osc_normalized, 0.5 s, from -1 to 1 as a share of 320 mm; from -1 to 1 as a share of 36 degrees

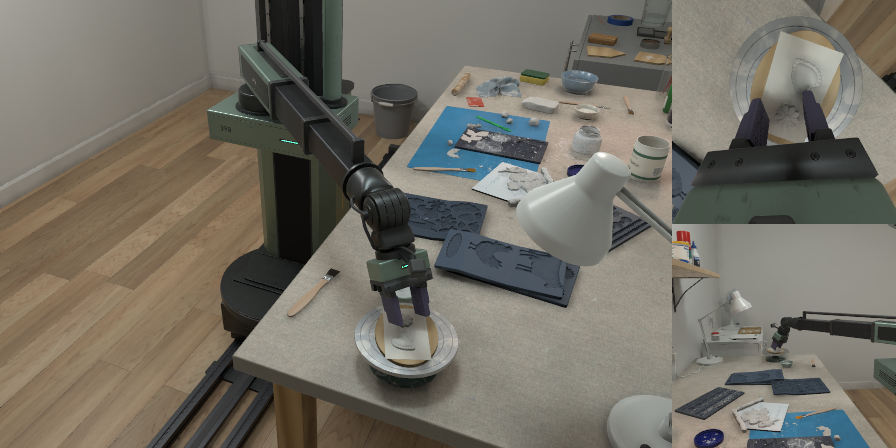R 670 640 97, 31 38 -87, 77 -64 0, 44. Base. Camera 1443 845 792, -77 -34 -54, -41 91 1

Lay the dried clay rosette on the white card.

[-0.190, -0.194, 0.053, 0.193, -0.169, 0.000, -1.00, 0.000, 0.000, 0.000]
